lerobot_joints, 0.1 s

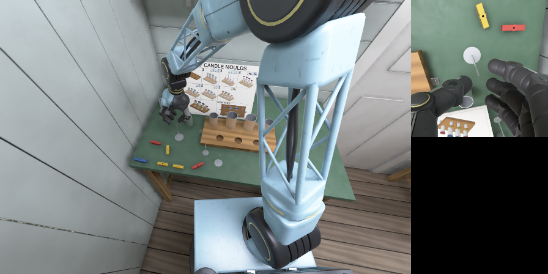R joints -20 19 11 116 3 38 -41, 565 318 137, 6 15 -99, 34 93 16, 20, tips 0 -23 176, 30 20 178, 0 20 179, -30 20 178. Torso joints 451. Base. Camera 13 201 746, 58 -3 -82, -5 -100 0
{"j1.pos": -20.2, "j2.pos": 19.2, "j3.pos": 11.1, "j4.pos": 115.6, "j5.pos": 3.0, "j6.pos": 38.3, "j7.pos": -41.3, "grip.pos": 13, "thumb_x.pos": 0.0, "thumb_y.pos": -22.8, "thumb_z.pos": 175.9, "index_x.pos": 30.3, "index_y.pos": 20.4, "index_z.pos": 178.1, "middle_x.pos": 0.0, "middle_y.pos": 20.2, "middle_z.pos": 178.5, "ring_x.pos": -30.3, "ring_y.pos": 20.3, "ring_z.pos": 178.1, "t1.pos": 450.6, "forward.pos": 0.0, "left.pos": 0.0, "turn_left.pos": 0.0}

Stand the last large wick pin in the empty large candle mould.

{"j1.pos": -20.2, "j2.pos": 19.3, "j3.pos": 11.4, "j4.pos": 115.7, "j5.pos": 3.2, "j6.pos": 38.0, "j7.pos": -41.3, "grip.pos": 13, "thumb_x.pos": 0.0, "thumb_y.pos": -23.2, "thumb_z.pos": 175.9, "index_x.pos": 30.3, "index_y.pos": 20.5, "index_z.pos": 178.0, "middle_x.pos": 0.0, "middle_y.pos": 20.3, "middle_z.pos": 178.5, "ring_x.pos": -30.3, "ring_y.pos": 20.4, "ring_z.pos": 178.0, "t1.pos": 450.6, "forward.pos": 0.0, "left.pos": 0.0, "turn_left.pos": 0.0}
